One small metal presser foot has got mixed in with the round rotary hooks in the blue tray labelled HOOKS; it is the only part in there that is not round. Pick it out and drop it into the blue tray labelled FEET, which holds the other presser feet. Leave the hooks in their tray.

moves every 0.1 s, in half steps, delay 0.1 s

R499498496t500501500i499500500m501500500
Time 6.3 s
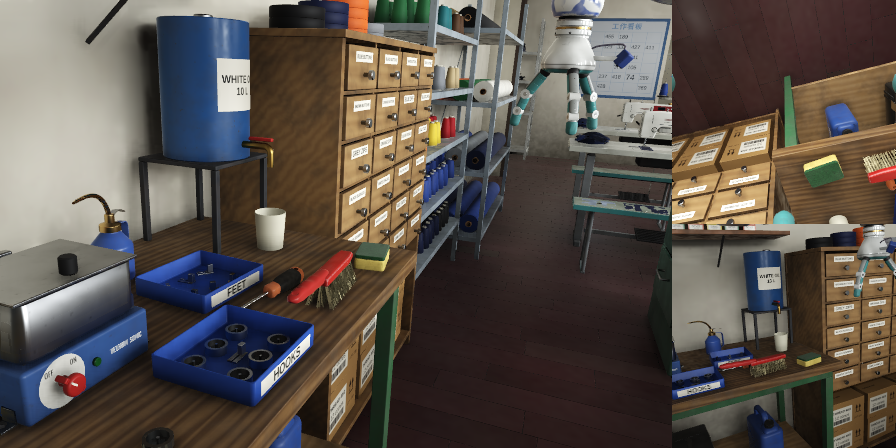C516 R606516503500600500408500462142t500418647i571541647m429541647e601454438

R497504496t500512500i490494500m510494500
R495514495500498500500e510518498
R483528485500496500500t500510499i491495499m509495499e521534490
R468538467500494500500t500507499i491495499m509495499e530544473
R451546451500492500500t500506500i490495500m510495500e534550460
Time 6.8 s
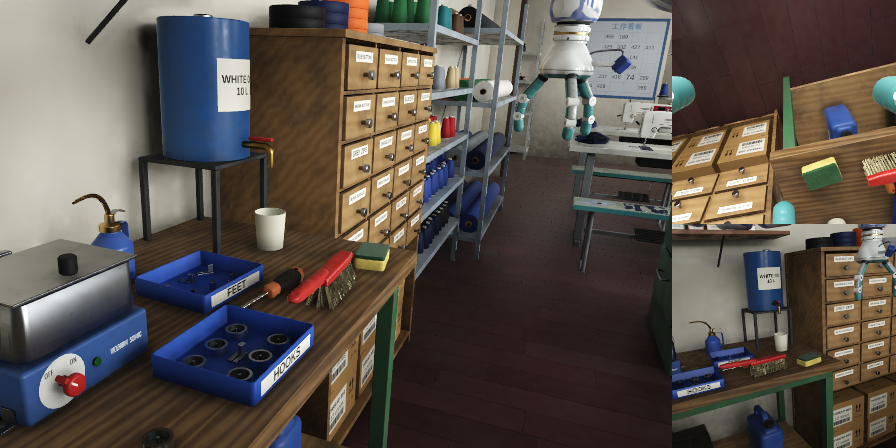C516 R603520501500600500408500460118t500432646i558533647m442533647e604458436

R438546435500490500500t500505500i490494500m510494500
R427542427500488502500t500506500i489494500m511494500
R417542419500484502500t500507500i490494500m510494500
R412540411498482502500t500508500i490494500m510494500
R406538408498480502500t500509500i490494500m510494500
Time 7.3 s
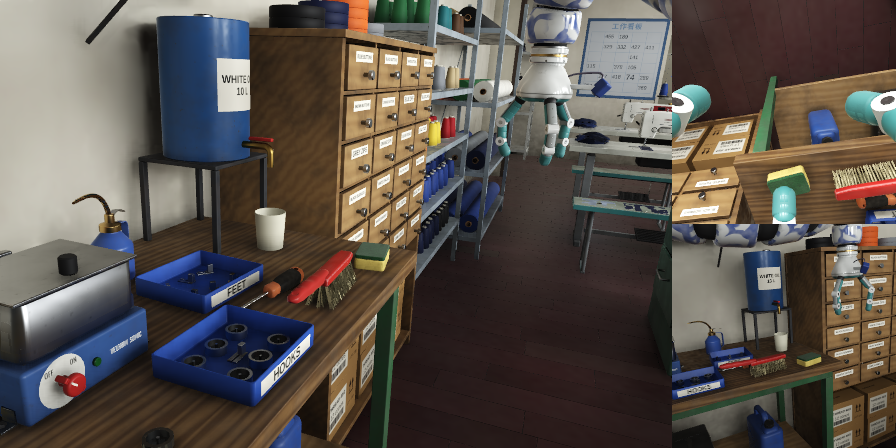C516 R588530487501600501413501451087t500443647i542525647m458525647e611467425

R405538404498480502500t500509500i490494500m510494500
R403534407498478502500t500509500i490494500m510494500
R405534406498476502500t500511500i490494500m510494500
R404534409496476503500t500512500i489494500m511494500
R402534411496476503500t500512500i489494500m511494500
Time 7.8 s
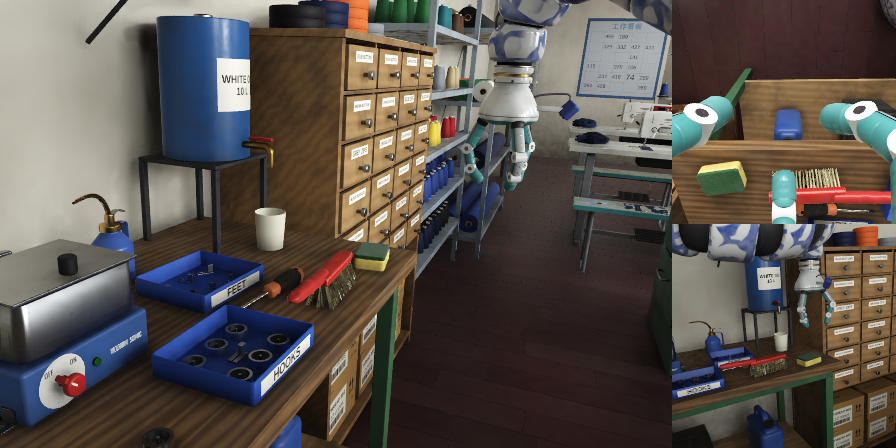C516 R568538467501600501422501438053t500459647i527516647m473516647e610475417

R399536416498474502500t500512500i489494500m511494500
R397540418498474502500t500512500i495497500m505497500e452532480
R394540422498474500500t500512500i496497500m504497500e444528481
R391540429498476500500t500506500i498499499m502499499e435528487
R388542436500476500500t500506497i488493495m512493495e427534486
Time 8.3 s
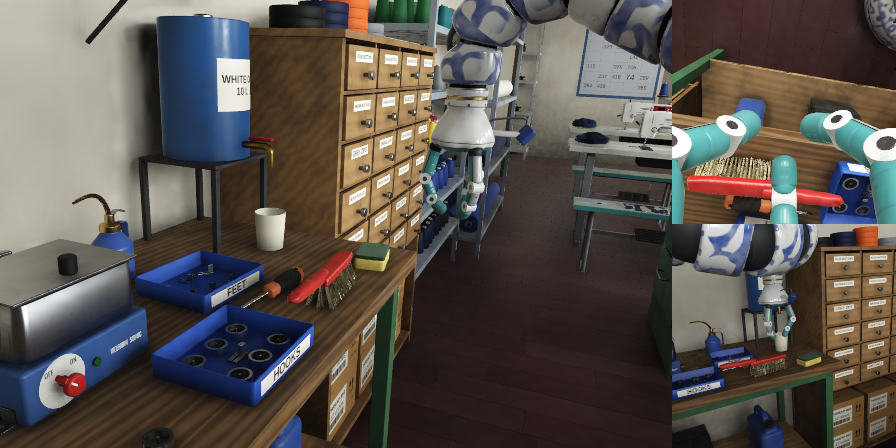C516 R548546452501600500434500425028t500476647i518510647m482510647e602481413

R387546440500476502500t500504500i499499500m501499500e421538487
R385548442500476502500t500508497i491495495m509495495
R384548448500478502500t500517492i482490488m518490488
R381548455500478500500t500501500i499500500m501500500
R380550459500480500500t500502500i497498499m503498499
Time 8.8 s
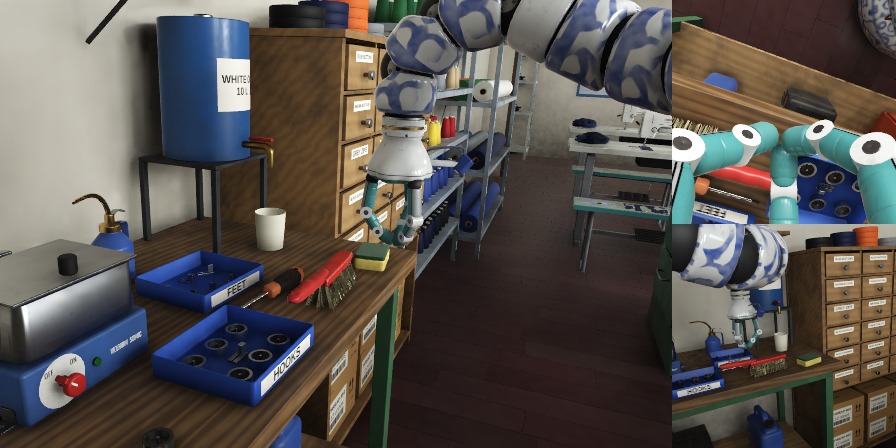C516 R521558439500600500449500414000t500489642i506502641m494502641e579490410

R378552464500480500500t500492505i510507506m490507506
R381552467502482500500
R381550467502484502500
R381552467502488502500
R387548468502492502500
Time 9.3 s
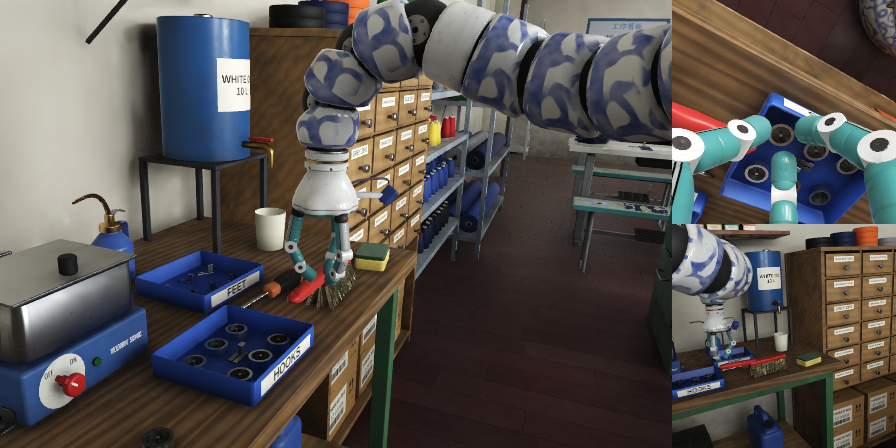C516 R495569433500600499460499408021t500481647i516509647m484509647e555498406

R394546471
R409536477
R428528482e429504475
R449520484
R466514489
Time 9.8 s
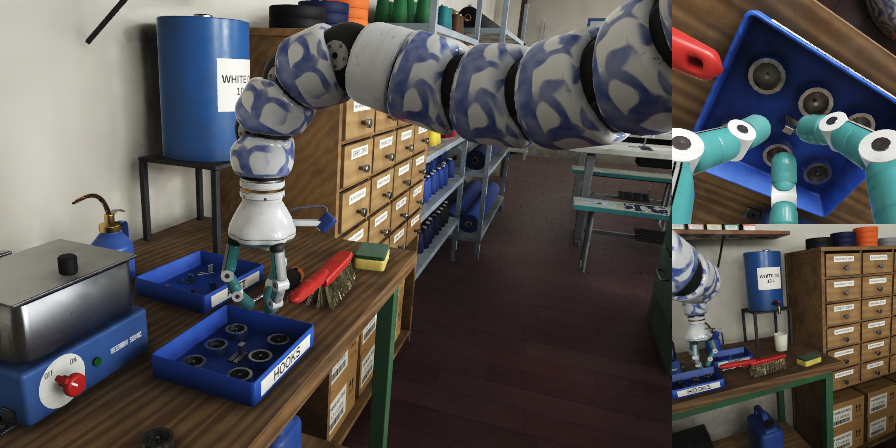C516 R477578428500600499462499407021t500481647i516509647m484509647e536501400

hold
R491500495
hold
hold
hold
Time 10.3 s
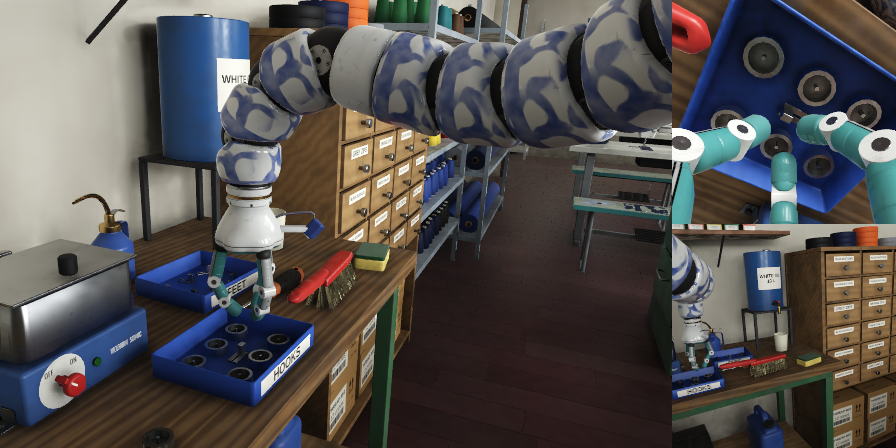C516 R474578427500600500462500408021t500481647i516509647m484509647e534501399

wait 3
R499498496
hold
hold
R500498498
hold
hold
R496508501
R492518503
R491532506500498500500
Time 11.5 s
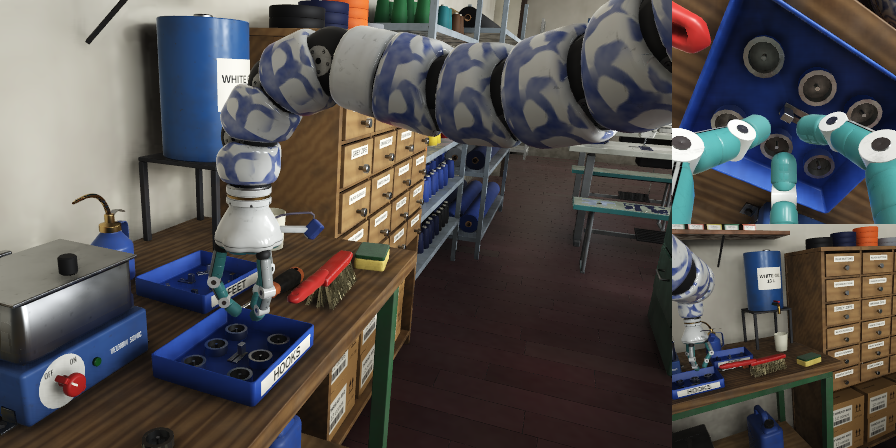C516 R474580428500600500462499407021t500481647i516509647m484509647e533502398

R490542504
R492546503502498500500
R494542501
R498534498
R502530498
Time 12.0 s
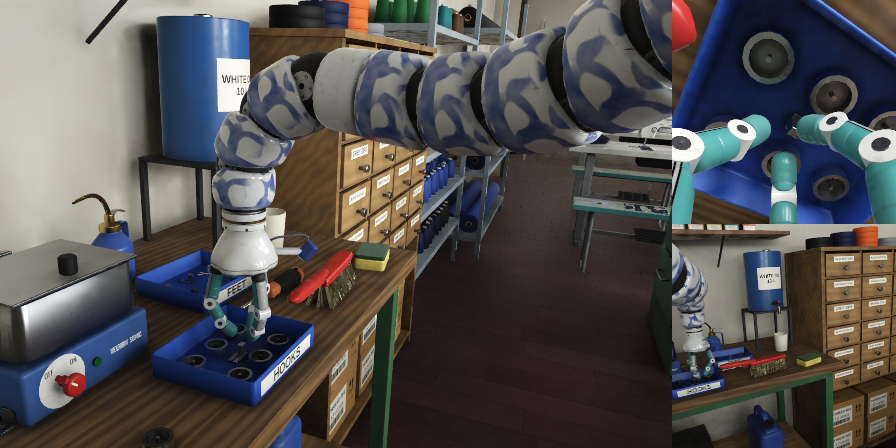C516 R472589429500600500463500407021t500481647i516509647m484509647e529505396

R502522498
R498514498
R498506498
hold
hold
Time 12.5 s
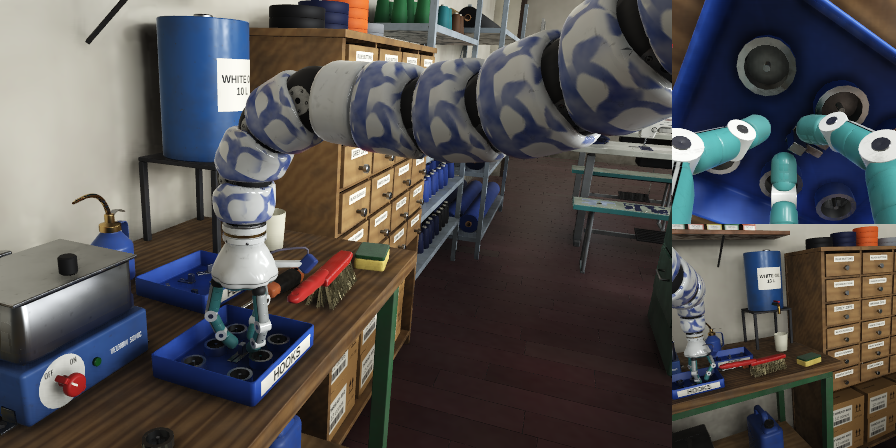C516 R473592429500600500463500407021t500481647i516509647m484509647e528506395

hold
Rt500505500i495497500m505497500
hold
Rt500505500i497499500m503499500
Rt500505500i500501499m500501499
Rt500505500m500501499
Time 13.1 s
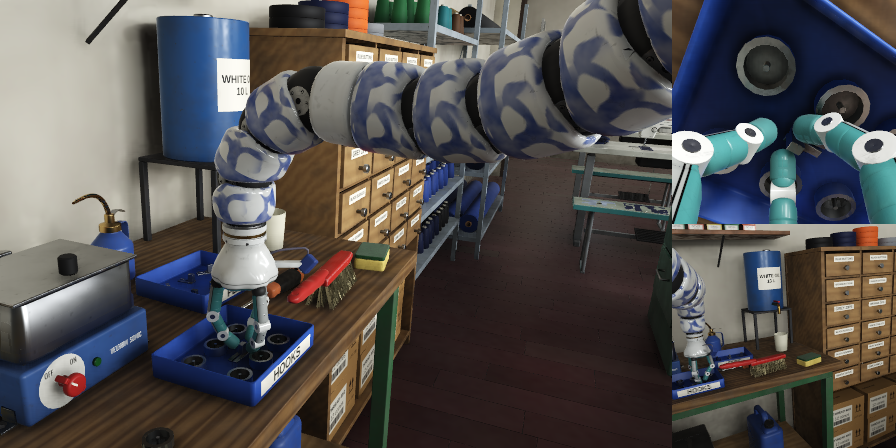C516 R473592429500600500463500407015t500486647i515507648m485508648e528506395

Rt500505500
Rt500505500
Rt500505500
Rt500502498i495498498m505498498
Rt500504496i491495495m510495495
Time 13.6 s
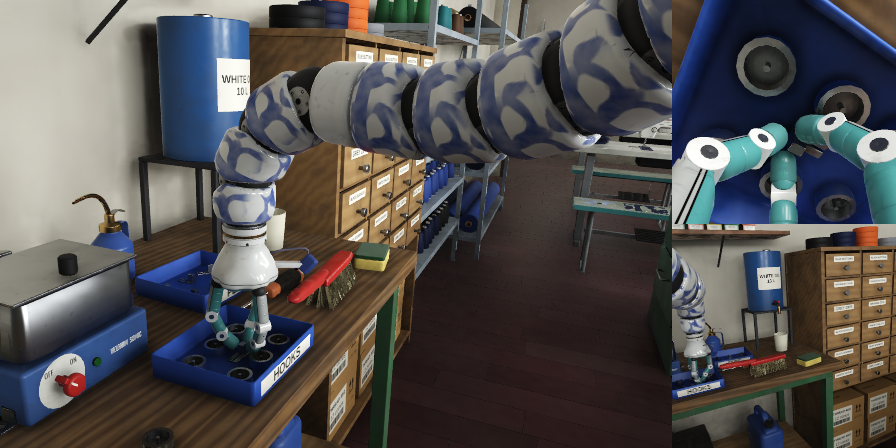C516 R473592429500600500463500407010t500495646i515508647m485508647e528506395

Rt500507495i486492493m514492493
Ri486493493m514493493
Ri486495493
hold
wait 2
R500486498
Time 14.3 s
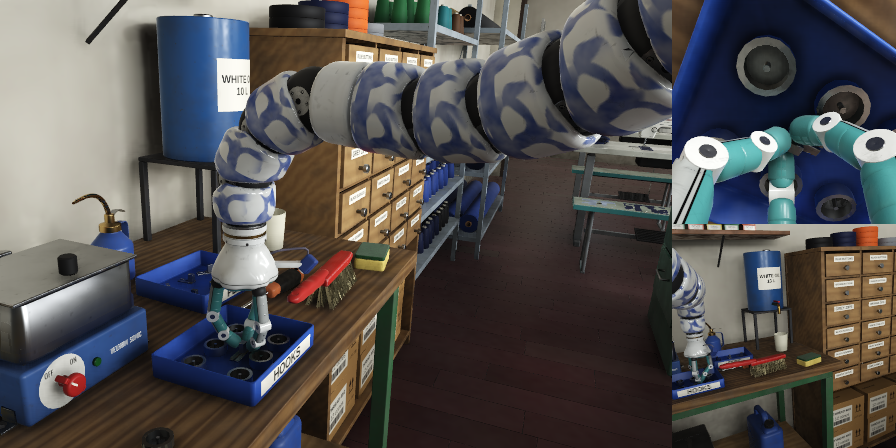C516 R473592429500600500463500407006t500496644i514505646m487505646e528506395

R500472498
R495444505
R490424514503498504500
R476416538512496510500
R460422562521494517500
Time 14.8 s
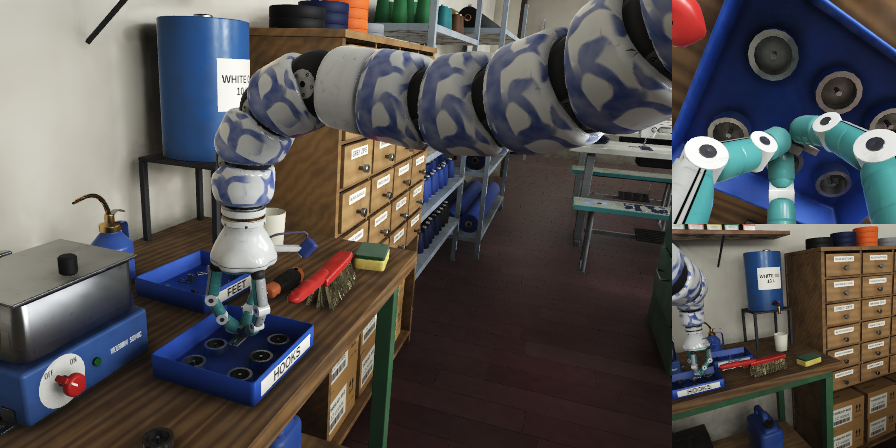C516 R471583430499600502464501407006t500496644i514505646m487505646e530502398

R447444582530492523500e504472512
R444468587533492527500e505492503
R444488587535490529500i486496494m514496493e506506497
R445494586538490530500
R445496584539490530500
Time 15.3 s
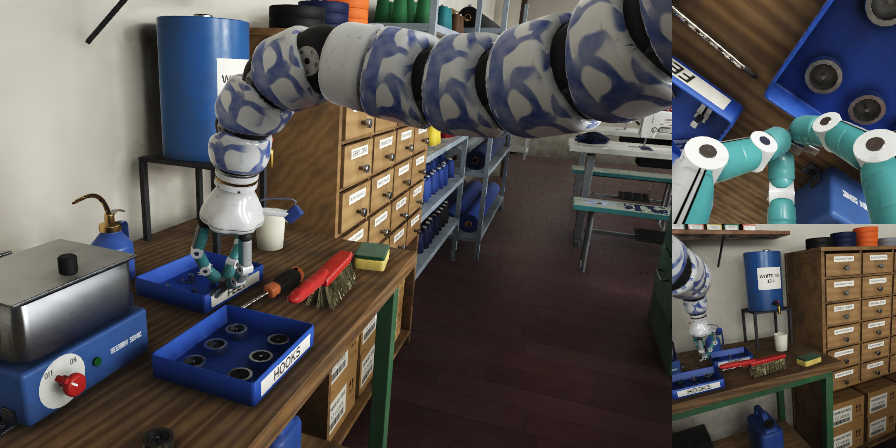C516 R460574448481596522468515406006t500497644i514506646m487506646e530500399

R445500586539490530500i486496493
R444502590539490530500
R441502593538490530500
R447510586533492527500
R452514577528494522500
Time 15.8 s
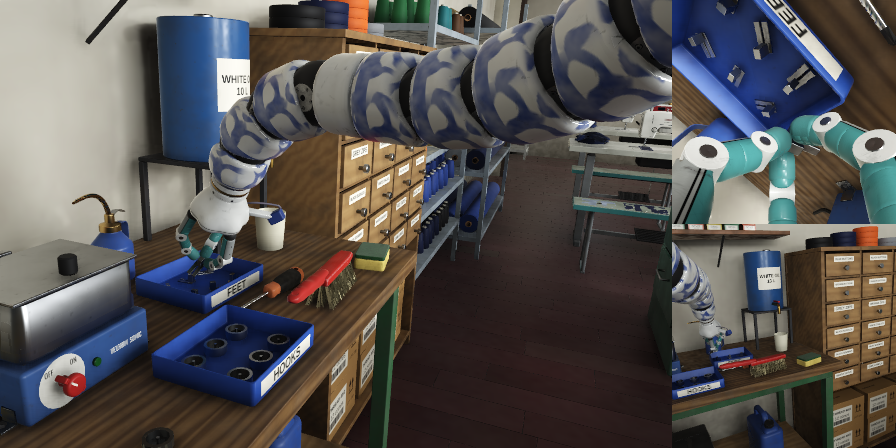C516 R448574467462583541470531410006t500497644i514506646m487506646e527504398

R461518567521498515500
R465522555513500508500
R469524544e436488517
R479524530504500501500e449488521
R483518519i485497493
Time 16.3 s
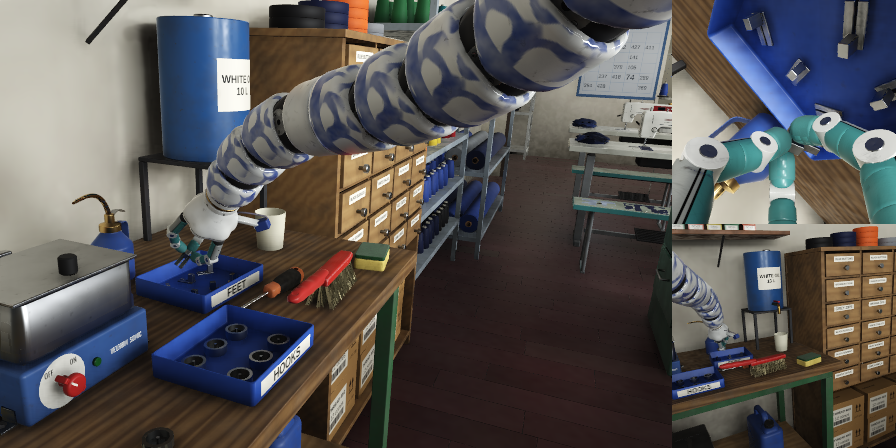C516 R439577482452573550469539413006t500497644i514506646m487506646e515504400

hold
R494502503
hold
hold
hold
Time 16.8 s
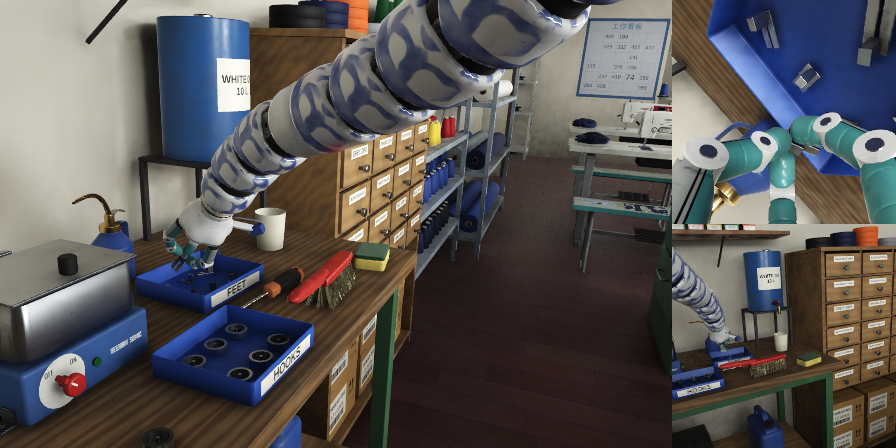C516 R437580485452572550469540414006t500497644i513506646m487506646e510502402

R504506497
R504514499
R506524499
R506530501
R504532499
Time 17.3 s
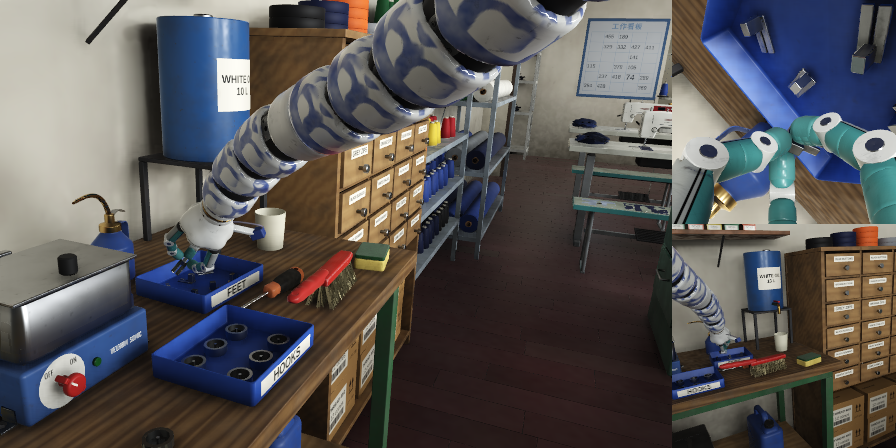C516 R437582485452572550468539414006t500497644i513506646m487506646e509503402

R502526498
R502518498
R499510496
Ri485497492
hold
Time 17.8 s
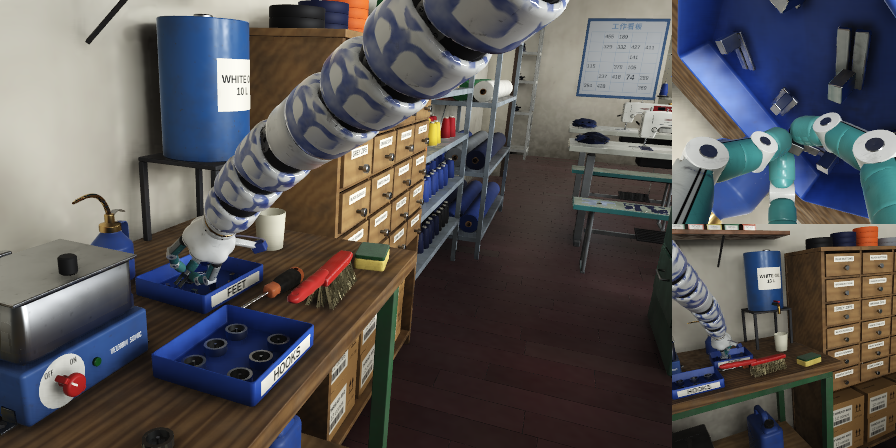C516 R438588485452572550469540414006t500497644i513506646m487506646e507503405

R500498498
hold
hold
Rt500503498i489497495m511497495
R500500498t500501499i496499498m504499498
R500502498t500499500i501501500m499500500
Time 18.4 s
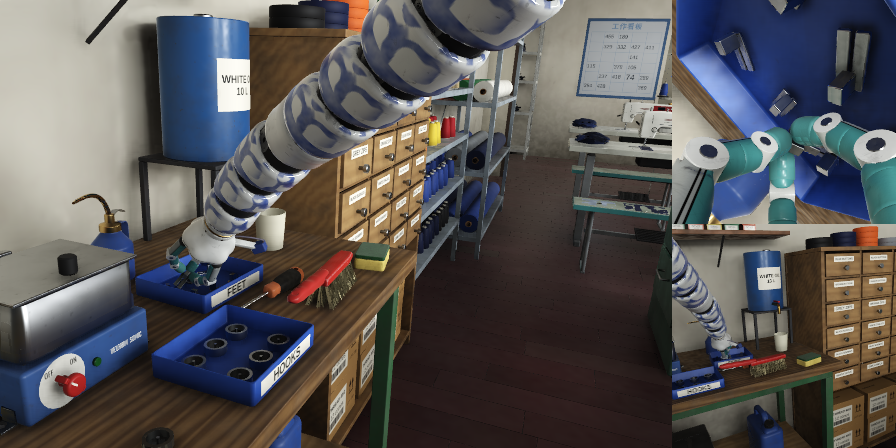C516 R438588485452572550469540414006t500497644i514506646m487506646e507503405

Rt500497500i503502500m497501500
Rt500495500i504502500m496502500
R504496497t500483501i510507500m490507500
R504490497t500483502i507506500m493506500
R502478498i502503501m497503501
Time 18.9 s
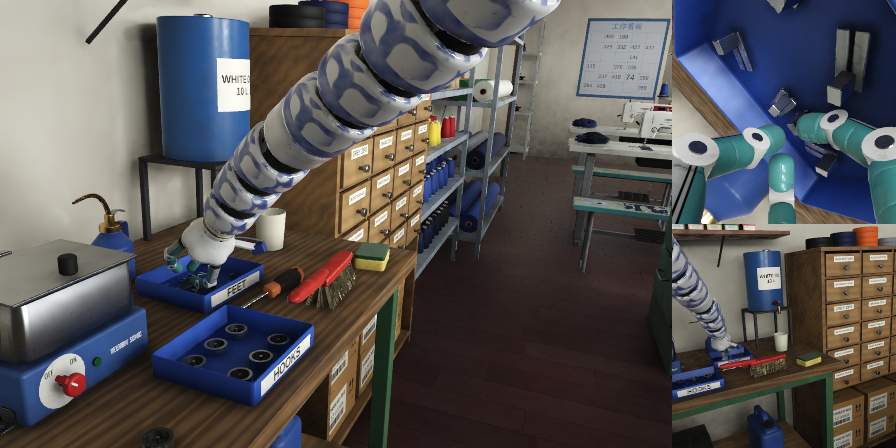C516 R438588485452572550469539414025t500485645i521511646m479510646e507503405

R499460496t500495501m501501500
R500440498
R505426491m501500500e533498480
R512418486t500499500
R517416481
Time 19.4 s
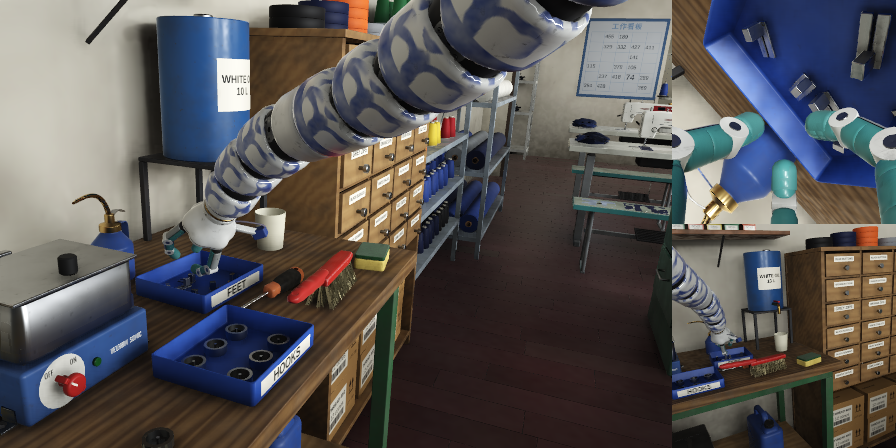C516 R439579484452572550469539414032t500477646i521512647m479512647e514503401

R522422474e566494493
R525426467
R525440467
R520452472
R513470482
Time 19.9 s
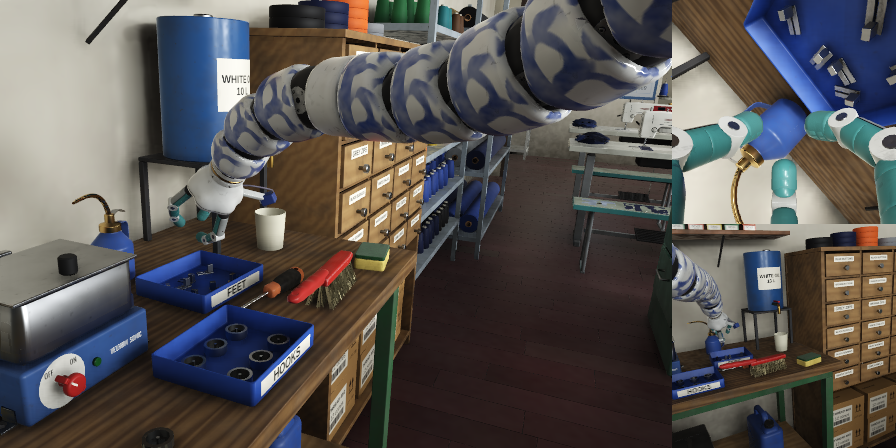C516 R444563479453572551468540414033t500476646i521512647m479512647e528502400

hold
hold
hold
hold
hold
hold
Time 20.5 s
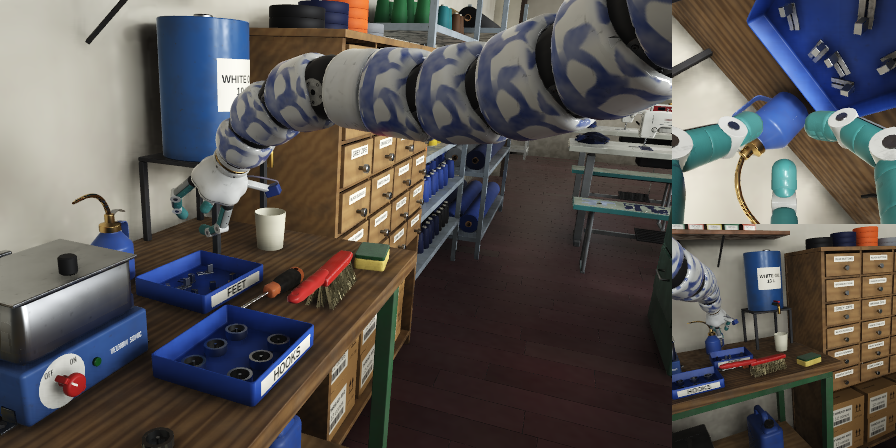C516 R445560477452572550469539414033t500476646i521512647m479512647e530502401

R502498500
hold
hold
hold
hold
hold
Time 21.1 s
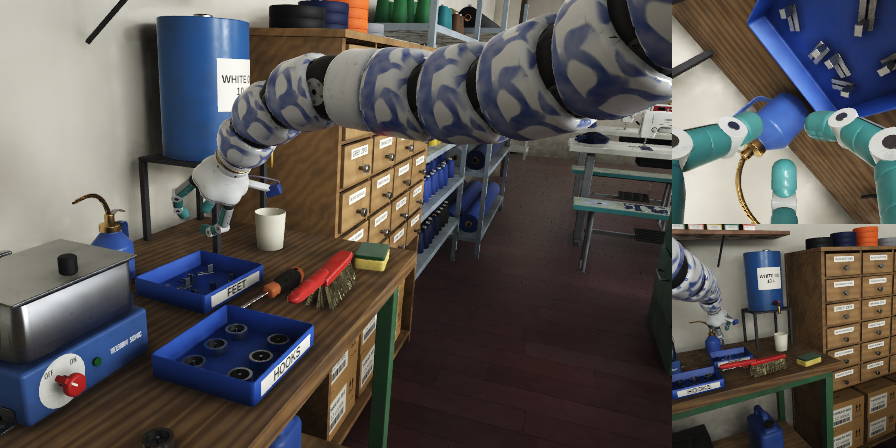C516 R445560478452572550469539414033t500476646i521512647m479512647e531502401

hold
hold
hold
hold
hold
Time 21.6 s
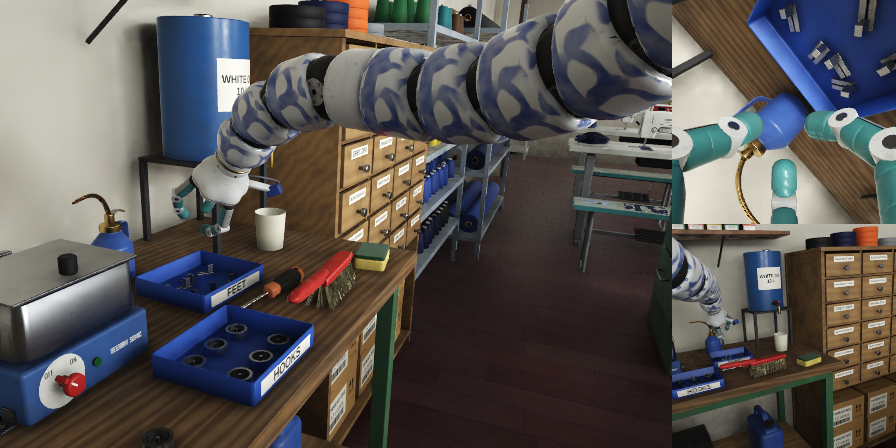C516 R445560478452572550469539414033t500476646i521512647m479512647e531502401

done
